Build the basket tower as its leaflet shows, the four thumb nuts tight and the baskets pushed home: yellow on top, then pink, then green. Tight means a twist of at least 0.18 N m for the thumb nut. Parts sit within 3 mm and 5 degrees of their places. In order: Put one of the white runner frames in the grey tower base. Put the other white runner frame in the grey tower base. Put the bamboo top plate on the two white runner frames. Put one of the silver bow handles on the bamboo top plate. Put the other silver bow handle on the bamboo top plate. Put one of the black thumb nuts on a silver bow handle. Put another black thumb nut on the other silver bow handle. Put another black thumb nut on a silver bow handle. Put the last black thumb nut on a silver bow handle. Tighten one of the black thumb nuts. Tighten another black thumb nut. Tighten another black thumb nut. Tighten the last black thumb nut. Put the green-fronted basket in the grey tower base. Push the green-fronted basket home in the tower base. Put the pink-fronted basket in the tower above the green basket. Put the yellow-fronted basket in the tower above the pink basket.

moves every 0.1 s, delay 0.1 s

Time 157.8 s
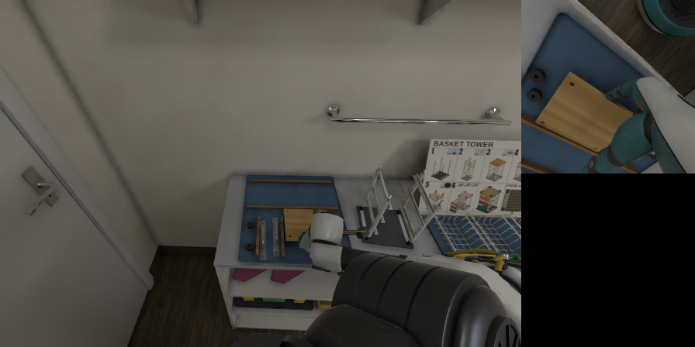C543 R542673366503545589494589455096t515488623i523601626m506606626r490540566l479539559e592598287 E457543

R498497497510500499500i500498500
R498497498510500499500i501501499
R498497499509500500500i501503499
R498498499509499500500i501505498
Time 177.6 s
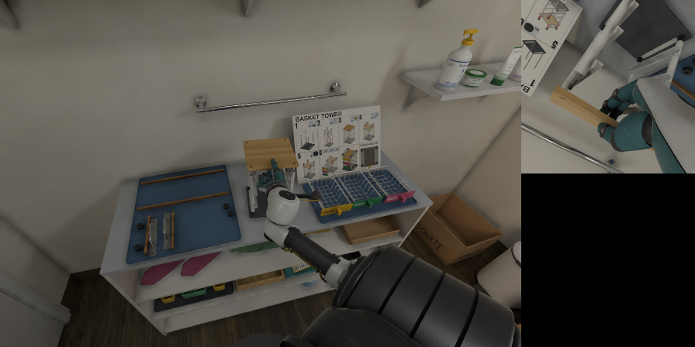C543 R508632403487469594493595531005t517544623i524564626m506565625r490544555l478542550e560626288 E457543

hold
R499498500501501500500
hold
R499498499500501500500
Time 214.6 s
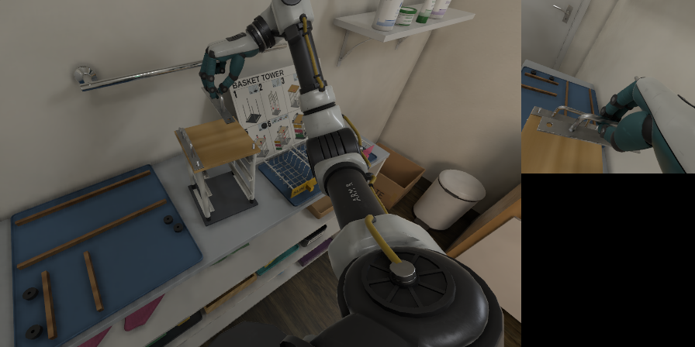C546 R475569379468592479410463476000t516543623i523552625m507551624r490543556l478542551e537579337 E457543

hold
hold
hold
R503501501
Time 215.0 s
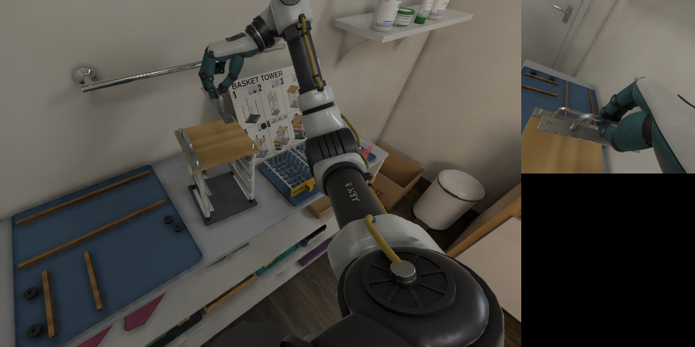C546 R475569380467592479410463476000t516543623i523552625m507551624r490543556l478542551e536579339 E457543

R508504501
R515508502500499500500
R520513504
R524519505500498500500
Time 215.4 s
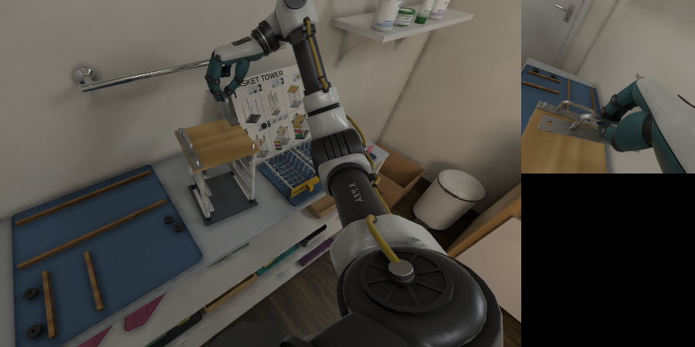C546 R479572381468592479411463475000t516543623i523552625m507551624r490543556l478542551e539579338 E457543

R524522505
R519521504
R513517502500499499500
R507512500
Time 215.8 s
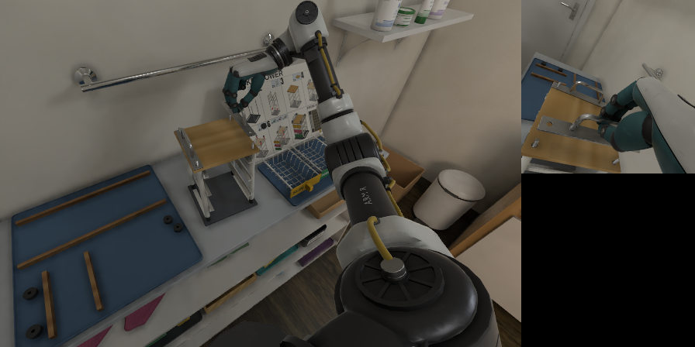C546 R487581384468592478411463474000t516543623i523552625m507551624r490543556l478542551e547580336 E457543

R502507498
R500502498
hold
hold
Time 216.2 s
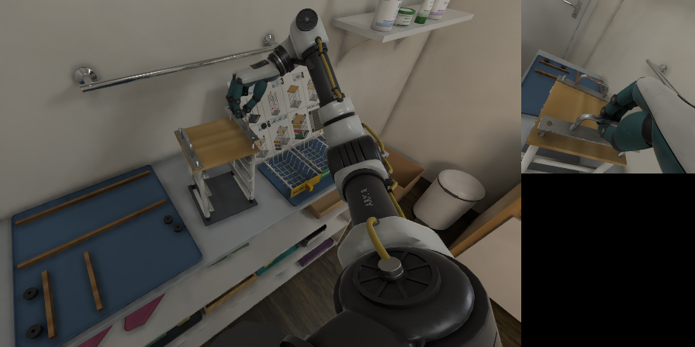C546 R489584384469592478411463473000t516543623i523552625m507551624r490543556l478542551e548581336 E457543

hold
hold
hold
R499498497
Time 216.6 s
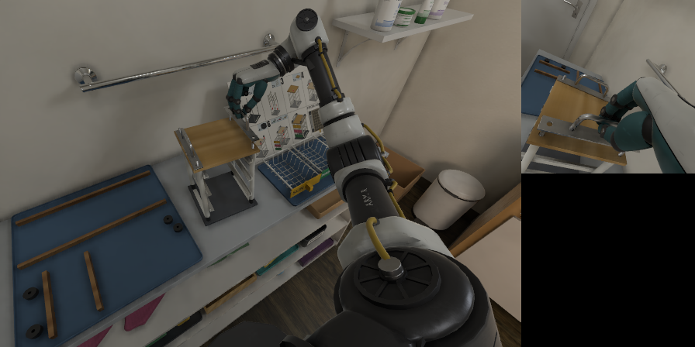C546 R489584384469592478411464473000t516543623i523552625m507551624r490543556l478542551e548581336 E457543

hold
hold
hold
R500500498
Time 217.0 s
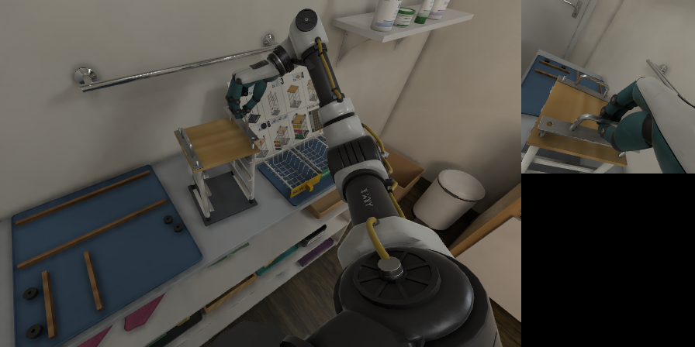C546 R488584384469592478411464473000t516543623i523552625m507551624r490543556l478542551e548581336 E457543

R500501498499501500500
R500502498498501500500
R500503498498501499500
R500503498498501499500
